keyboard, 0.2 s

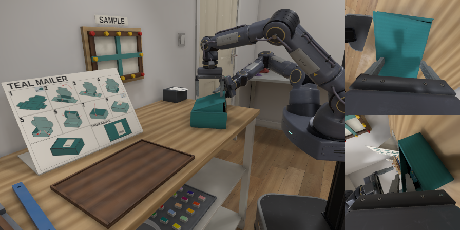R 218 275 1139, -75 24 -62, 34 94 -5, 16. L 169 250 1048, 1 100 0, -98 1 18, 100. Base. Camera 380, -1 32 95, 100 2 0

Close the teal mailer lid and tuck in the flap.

R> z9
